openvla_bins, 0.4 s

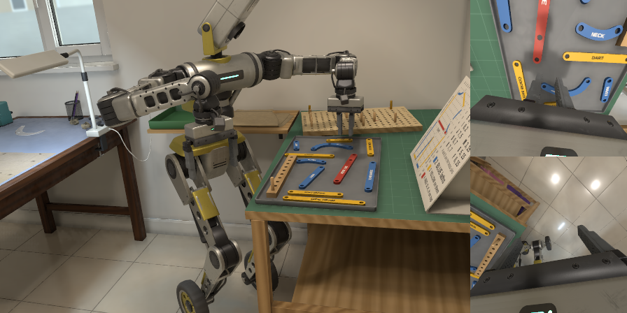R -53 28 1108, 9 94 34, -83 26 -50, 110. L 379 -86 1526, 9 93 34, -87 -10 48, 26. Base. Camera 564, -9 -94 -34

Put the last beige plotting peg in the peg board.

128 128 128 128 128 128 255 76 151 79 127 119 125 60 128 128 128
